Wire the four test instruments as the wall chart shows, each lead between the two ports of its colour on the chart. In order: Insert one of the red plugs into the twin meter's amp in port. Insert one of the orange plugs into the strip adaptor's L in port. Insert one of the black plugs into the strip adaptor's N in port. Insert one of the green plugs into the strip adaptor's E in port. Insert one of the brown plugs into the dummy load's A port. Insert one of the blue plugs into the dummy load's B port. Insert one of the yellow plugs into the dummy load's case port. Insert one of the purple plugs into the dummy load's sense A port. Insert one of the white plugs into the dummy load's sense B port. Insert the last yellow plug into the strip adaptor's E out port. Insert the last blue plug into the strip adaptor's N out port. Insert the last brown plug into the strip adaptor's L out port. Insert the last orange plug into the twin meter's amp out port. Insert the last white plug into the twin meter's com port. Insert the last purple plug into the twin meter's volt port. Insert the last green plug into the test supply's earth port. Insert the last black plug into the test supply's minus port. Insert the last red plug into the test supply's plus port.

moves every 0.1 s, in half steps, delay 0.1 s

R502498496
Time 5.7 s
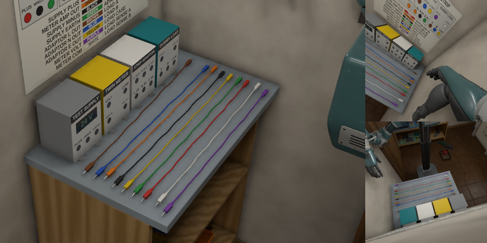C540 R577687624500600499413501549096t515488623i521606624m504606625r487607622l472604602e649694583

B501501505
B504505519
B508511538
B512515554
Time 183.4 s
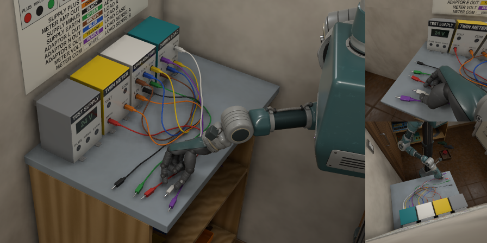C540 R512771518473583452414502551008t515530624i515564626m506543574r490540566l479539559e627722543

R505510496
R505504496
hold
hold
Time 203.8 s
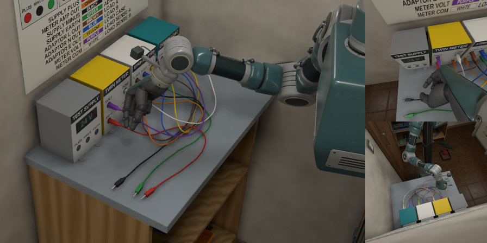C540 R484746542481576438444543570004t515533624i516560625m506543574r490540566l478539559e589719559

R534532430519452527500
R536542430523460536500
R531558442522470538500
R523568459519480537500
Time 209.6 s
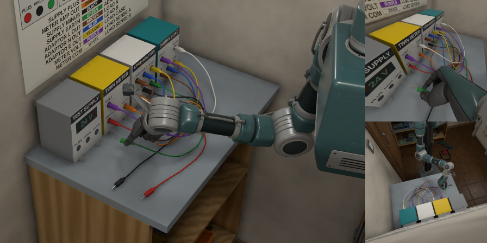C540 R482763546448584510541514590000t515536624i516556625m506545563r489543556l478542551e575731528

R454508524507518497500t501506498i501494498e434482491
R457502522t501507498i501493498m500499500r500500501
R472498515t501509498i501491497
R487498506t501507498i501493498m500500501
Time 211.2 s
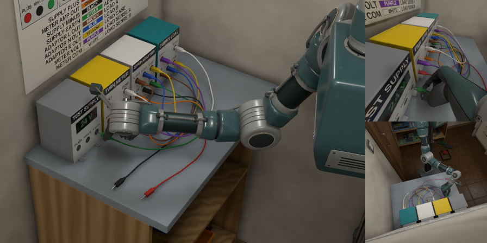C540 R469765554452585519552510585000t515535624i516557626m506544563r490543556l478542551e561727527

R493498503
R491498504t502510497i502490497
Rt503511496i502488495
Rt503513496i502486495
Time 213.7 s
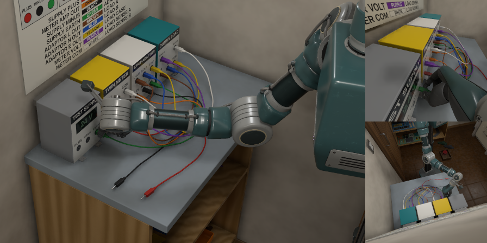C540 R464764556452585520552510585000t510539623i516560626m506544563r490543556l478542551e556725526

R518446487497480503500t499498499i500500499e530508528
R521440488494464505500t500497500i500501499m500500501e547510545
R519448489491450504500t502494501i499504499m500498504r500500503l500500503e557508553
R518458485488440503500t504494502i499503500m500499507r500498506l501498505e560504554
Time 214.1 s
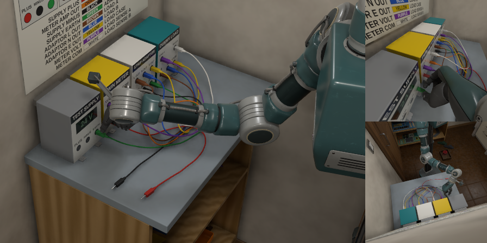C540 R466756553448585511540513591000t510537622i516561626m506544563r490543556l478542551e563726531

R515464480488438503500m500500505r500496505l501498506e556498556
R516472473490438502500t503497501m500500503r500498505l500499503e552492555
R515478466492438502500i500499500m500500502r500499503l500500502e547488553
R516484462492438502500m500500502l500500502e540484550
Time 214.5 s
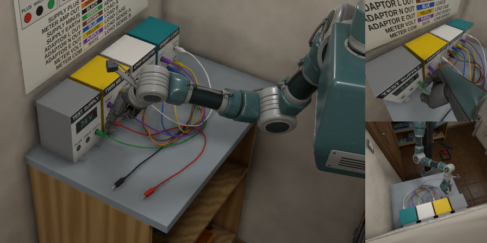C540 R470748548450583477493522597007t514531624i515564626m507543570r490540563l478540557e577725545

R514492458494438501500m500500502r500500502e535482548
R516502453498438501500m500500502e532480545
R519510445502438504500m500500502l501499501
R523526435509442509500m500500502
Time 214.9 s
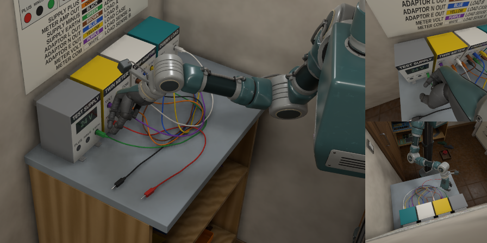C540 R473747540462582457456525586008t514531624i515564626m507543572r490540565l478540559e582723552

R526542428516446515500m500501502
R524564438518458520500
R518578457517470523500
R512576474512484516500
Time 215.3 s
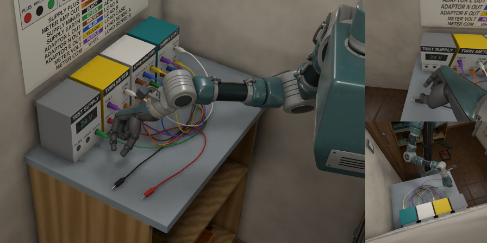C540 R479757525472583453423510564008t515531624i515564626m507544574r490540566l479539559e593723554

R508560488506494508500
R502536495
R501518497
hold
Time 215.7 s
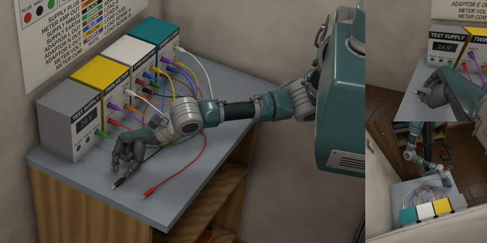C540 R480768523469584454420503560008t515531624i515564626m507544574r490540566l479539559e595724551

hold
hold
R502508495
R501516493501498502500
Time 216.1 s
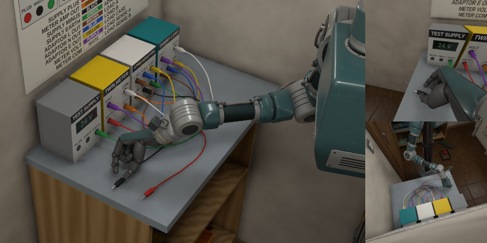C540 R480768523469584454420503560008t515531624i515564626m507544574r490540566l479539559e595725551

R502520495
R501518497
R502514499
R501508497
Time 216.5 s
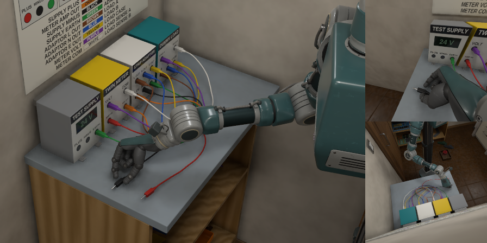C540 R480773523469583454419503559008t515531624i515564626m507544574r490540566l479539559e596725549

R501504497
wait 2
Rt500502500i500496500
Rt500505500i500494500
Ri501494500
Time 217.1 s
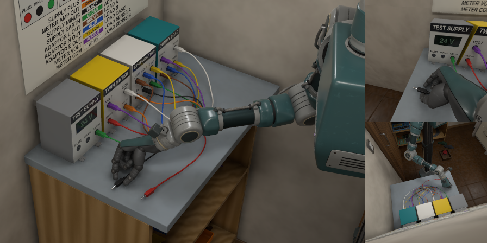C540 R480773523469583454420502559006t515532624i515562626m507544574r490540566l479539559e595726549

Rt500504500i501493500
Rt500504500i501493500
Rt501504499i501494498
Rt501510496i502489495m500500497r500501498l500500498
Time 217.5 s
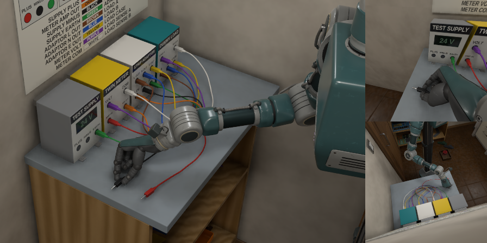C540 R480773523469583454420502559001t515535625i516557627m507544574r490540566l479539559e595726549

Rt502515494i503485493r500500497
Rt501516494m500500497r500500497l501500497
Rt501511497i501490497m500500497r500500497
Rt500506499i500494498m500500497r500500497l501501498
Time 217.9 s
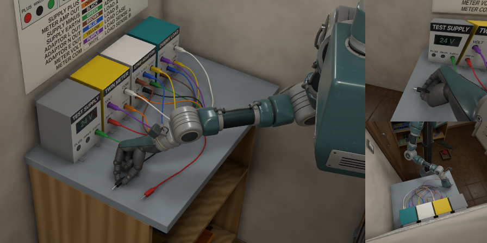C540 R480773522469583454420503559000t515536624i517556626m507544571r490540563l479539557e595726549

Rm500500497r500500497l500500498
Rt501507498i501491497m500500497r500500497l500500498
R501494497499500498500t501510497i502489496m500500497l500500498
R504466498502502495500t501512496i502487495m500500497r500501498l500501498
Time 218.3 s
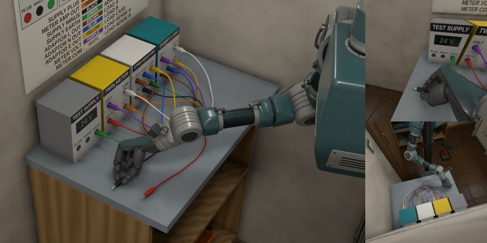C540 R480773523469583454420503559000t515536624i516557626m507544567r490540559l479540554e595725549

R504432498503506488500t501510497i502489496m500500497r500501498l500501498e482490519
R505416497505516472500t501509497i501491497e457490516
R509420500504526456500t501510496i501490496m500501498r500501499l500501499
R509436514500538458500t502512496i502488496l500501499
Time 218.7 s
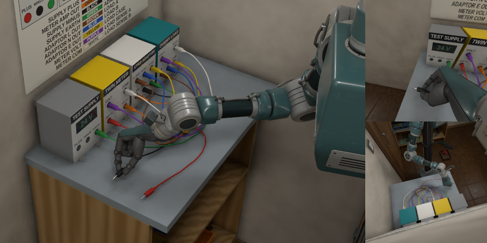C540 R481761523478588458426513566000t515535624i516557626m507544564r490541557l479541552e587724551

R505456531498550468500t502513496i502486495r499501499
R502480539498558481500t502515495i502485494r499501499
R501496535497562495500i502485494
R500508529499562503500r500501499e490516463
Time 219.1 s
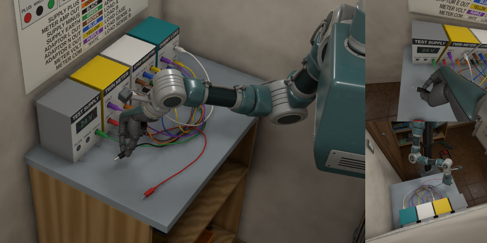C540 R482754530481591464457525587000t515536624i516556625m507545563r490542556l478542551e579726545

R497516523503562507500e490516458
R494520516507562510500e489518452
R495524509509562514500t502513496i502487495e488518444
R495524504511562515500t502515495i502486494e482516442
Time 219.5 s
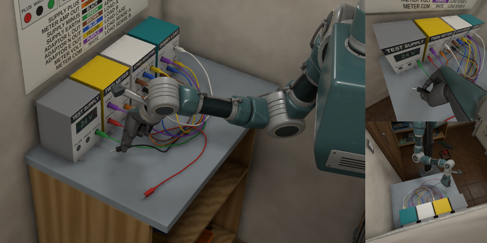C540 R480756535465591476492523597000t515536624i516556625m507545563r490543556l478542551e578729538

R495526503515562513500t502513495i502487495e474510439
R490524502516560510500t502512496i502489496e462504441
R485524505516556510500t502513495i502487495
R472520511515548509500t502512496i502488496
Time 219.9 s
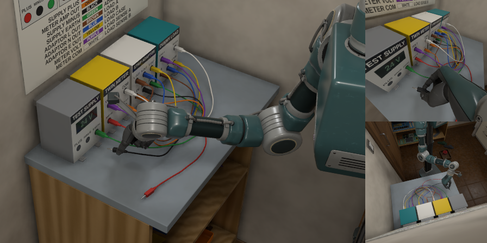C540 R478762538451587507538514592000t515536624i516556625m507545563r490543556l478542551e570731523

R462514518511536506500t501507498i501493498
R455506523505520502500
R458500524t501506499i501493498
R472498515t502508498i501491497
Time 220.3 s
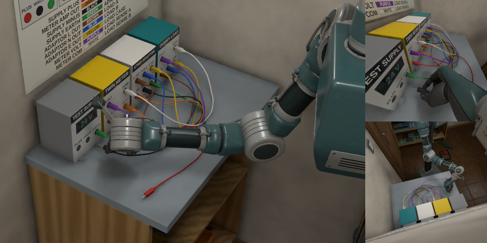C540 R470765542452584523556510582000t515536624i516557626m507545563r490543556l478542551e561728519

R489498505t502506498i501493497
R499498498m500500501r500500501
Ri501493498l500500501
hold
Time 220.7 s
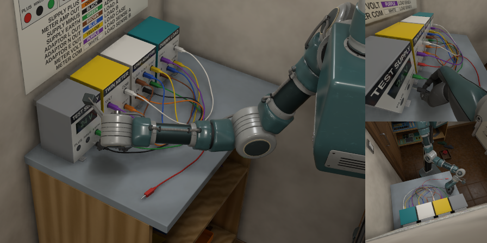C540 R466765544452585523556510582001t515535624i516557625m507545563r490543556l478542551e557726519

hold
hold
hold
hold
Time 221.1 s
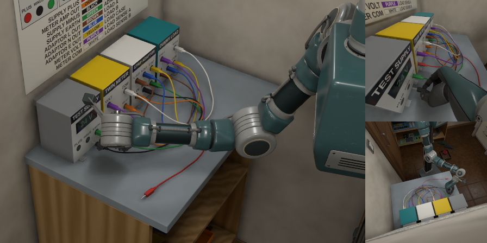C540 R466765544452585523556510582001t515535624i516557626m507545564r490543557l478542552e557726519

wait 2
R500500500t501508498i501492497l501500500
R496500502501498497500i501491497
R493498503500498496500m500500499
R491498504t502508498r500501499l500500499
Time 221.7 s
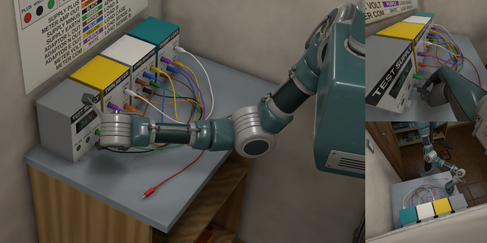C540 R466765545453585522556509583001t515535624i516557626m507545564r490543557l478542552e556726519

R491498504
R493498503
R493498503
R493498503
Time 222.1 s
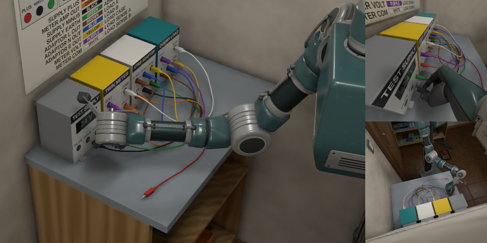C540 R464765546453586522556509583001t515535624i516557626m507545563r490543556l478542551e554725520

R491498504
R491498504
R491498504t503510497i502489496
Rt503512496i502487495
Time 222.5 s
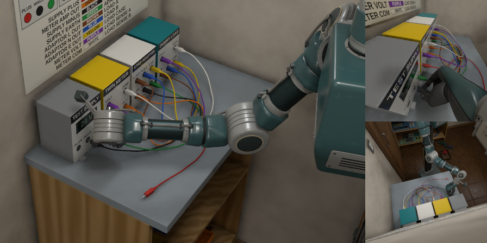C540 R462765547453586522556509582000t514536624i516557626m507545563r490543556l478542551e552724520

Rt504514495i503485494
Rt504516494i503484493
Rt504518494i503482493
R497498499t505526489i505473487
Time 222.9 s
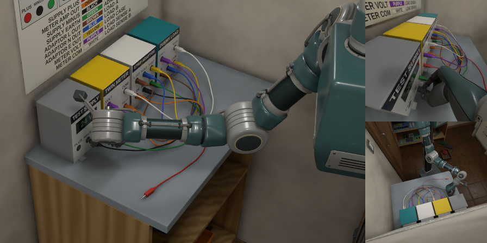C540 R462765547454586522556509582000t515536624i516557625m507545563r490543556l478542551e552723520

R496498500t505529487i506471485
R492498502t506530486i507469484
R488496503
R484496503
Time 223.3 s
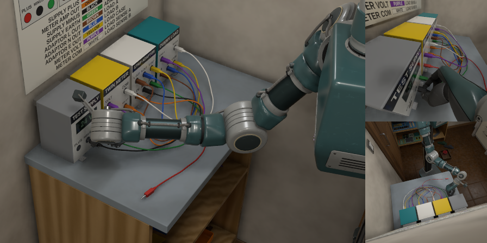C540 R461765548454586522556509582000t513538623i516557626m507545563r490543556l478542551e551723520

R480498505
R476498505
R474496505
R477498502
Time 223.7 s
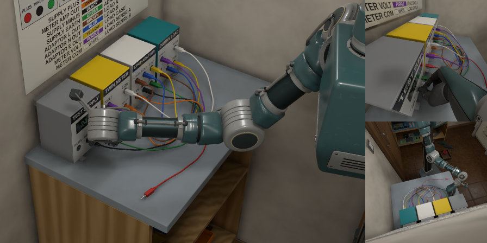C540 R459765548454586523556508582000t512539623i516558626m507545563r490543556l478542551e549722520

R478496499t507527487i507467483
R478496499499498503500
hold
hold
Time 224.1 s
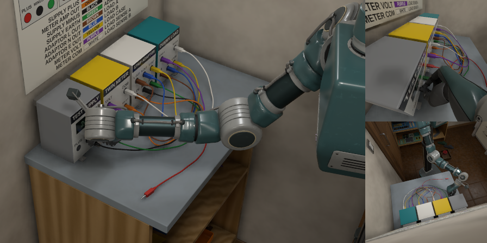C540 R458765548455586522557509582000t509540622i516559626m507545563r490543556l478542551e547720519

hold
R494496496
R506496493t507520492i505473488e515508509
R507496492t502507498i502491497
R509490491t499500500i500501500
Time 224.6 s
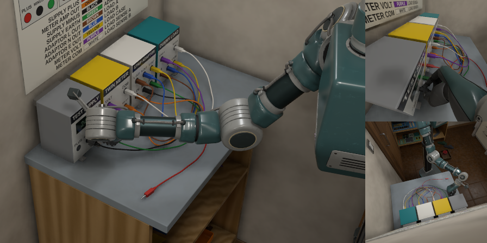C540 R459765548454586522556509582000t510540622i516559626m507545563r490543556l478542551e549721520

R517462488499492503500t498499500i499501500
R524432485495484504500t499499499i499501499
R536422477490468507500t500496500i499502499m500500501r500499501l500500501
R542428472486454508500t503493501i499504499m500499505r500498503l500499504e570526543
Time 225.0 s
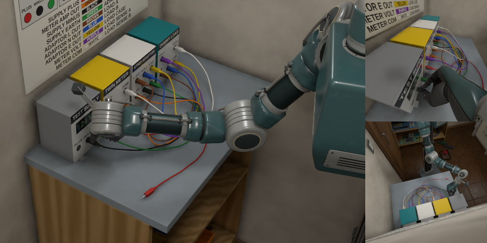C540 R461758546451585518551511585000t509539622i515561626m507545563r490543556l478542551e553724522

R551450463486444508500t505494502i500503500m500499504r500497504l500499503e582522559
R557474456487440506500t504495502i500501500m499499507r500498506l501498505e589518560
R561494455491440504500t503497501m499500504r500500504l500500503e591512555
R559502455495440503500m500501504r500500503l500500503e590504551
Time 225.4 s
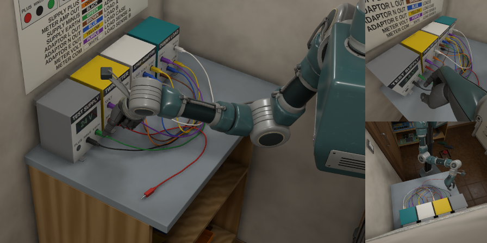C540 R471747538445583490517522596007t513532624i515564626m507544568r490540561l478540555e570729532

R556508454499440503500i500499500m500500502r500500502l500500502e586496553
R556512454503440503500m500500502r500500502e583488556
R557516456509440505500m500500502r500500502
R557520456514442507500m500500502r500500502l501500501
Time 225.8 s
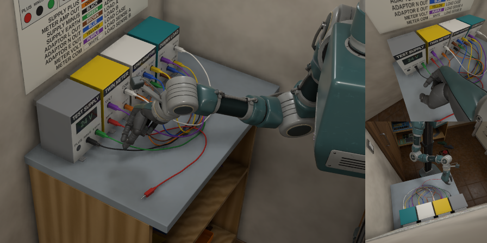C540 R485748527455582465470523593008t515530624i515564626m506544572r490540565l478540558e592727546

R553530458516444510500
R549542458517446512500l501499501
R538556467516452515500
R527564477513460514500e544472533
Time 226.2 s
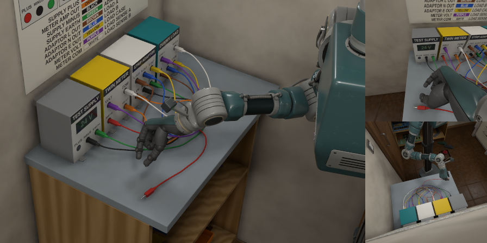C540 R495754519463583459438511578008t515530624i515564626m506544574r490540566l479540559e603723553

R517562485507474510500e526484519
R512552492e516496501
R506534495501498502500e510502493
R503516497e505502496
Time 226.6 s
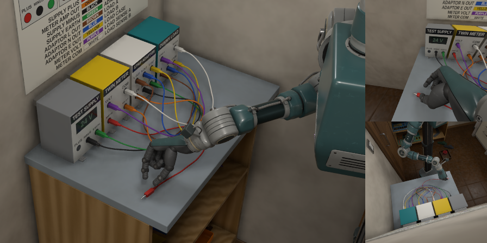C540 R499767516466583456423502564008t515530624i515563626m506544574r490540566l479539560e610720555

Re502500499
hold
hold
hold
R500506496499500498500
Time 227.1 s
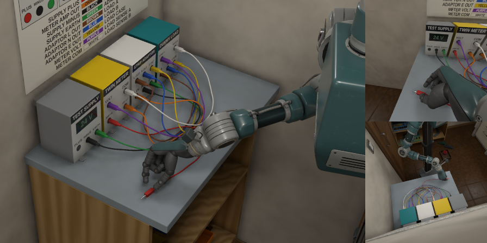C540 R500769515466583456423502564008t515530624i515563626m506544574r490540566l479539560e610720555

R502514495
R502520495499500498500
R502518495
R501512497
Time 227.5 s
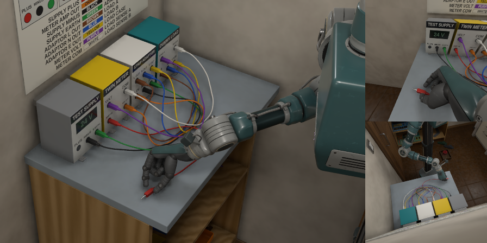C540 R500772515467583456423504564008t515530624i515563626m506544574r490540566l479539560e610721554

R502508499
R502504499
hold
Rt500502500i500496500
Rt500504500i500494500
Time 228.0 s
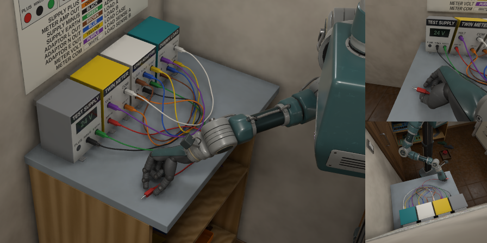C540 R500773515467583456423503564008t515530624i515563626m506544574r490540566l479539560e610721553

Rt500504500i500493500
Rt500504500i501493500
Rt500504500i501493499
Rt501503499i501494498
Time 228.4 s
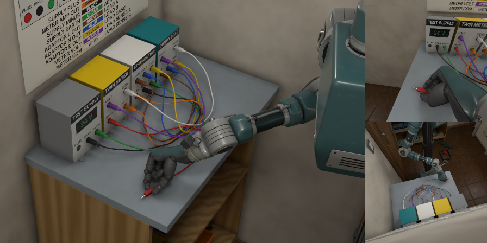C540 R500773515467583456423503564002t515534624i516558626m506544574r490540566l479539560e610721553

Rt501509497i502490496m500500498r500500497l500500498
Rt501512496i502488495m500500497
Rt500507498i501493498m500500497r500500497l501500497
Rm500500497r500500497
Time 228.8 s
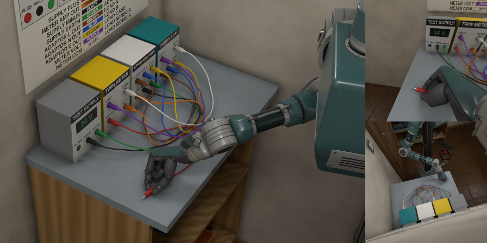C540 R500773515467583456423504564000t515534624i516555626m506544572r490540564l479539558e610721553

Rm500500497r500500497l501500497
Rm500500497r500500497
hold
R499494498t501507498m500500497r500501498l500501498
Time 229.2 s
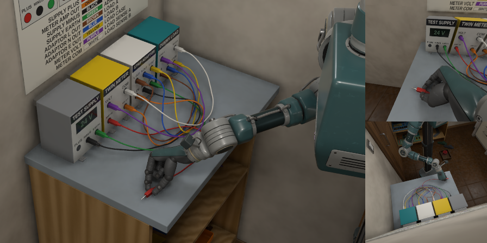C540 R500773515467583456423503564001t515534624i516556626m506544568r491540560l480539555e610721553

R501464497498502496500
R503428497493504490500
R505406496478512477500t501508498i501492497m500501498r499501499l500501499
R504404498467520467500t501509497i502491496r499501498e451482536
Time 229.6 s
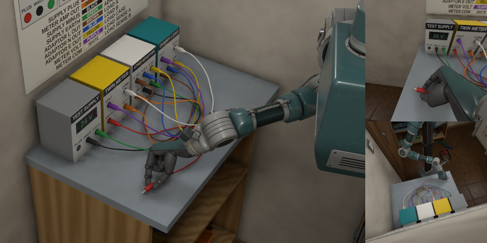C540 R500766515469583455425507565001t515534624i516556626m507544566r491541559l479540553e609720556

R480420509464528466500t501511497i502489496m500501498l500501499e434494519
R454444525469538470500t501512496i502488496r500501498l500501499e424508498
R440472532476550480500t502514495i502486495e430520473
R440492532487556491500t502515495i502485494m500500499r500501499
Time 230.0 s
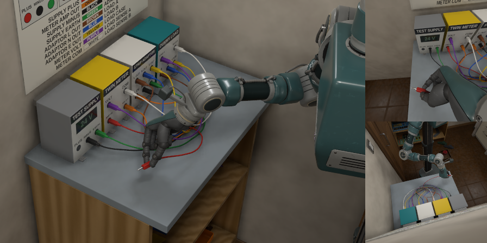C540 R494749518474577441448541575001t515535624i516556626m507545563r490542557l478542552e593720557

R448504526499560498500
R455510523510560502500t502513496i503486495
R463518515517560503500t502514495i503485494
R467526511522560501500
